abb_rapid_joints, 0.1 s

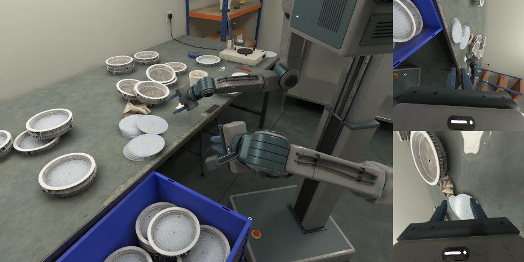R joints -9 3 99 -31 -46 -37, 537 -342 832, 70 -40 -59, -43 43 -80, 55. L joints -3 22 115 75 -80 -151, 463 172 1002, 24 -83 -51, 10 -50 86, 12. Torso joints 880. Camera 607 657 1412, -15 -79 -59, -98 19 -1
T_ROB_R: MoveAbsJ [-8.6,3.1,99.1,-31.1,-45.8,-36.5], vmax, fine, tool0;
T_ROB_R: g_MoveTo 55.2;
T_ROB_L: MoveAbsJ [-2.7,22.2,115.3,75.4,-80.2,-150.9], vmax, fine, tool0;
T_ROB_L: g_MoveTo 12.4;
Set_torso [880.4];

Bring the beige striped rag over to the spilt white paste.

T_ROB_R: MoveAbsJ [-6.5,2.6,98.9,-36.1,-50.3,-39.7], vmax, fine, tool0;
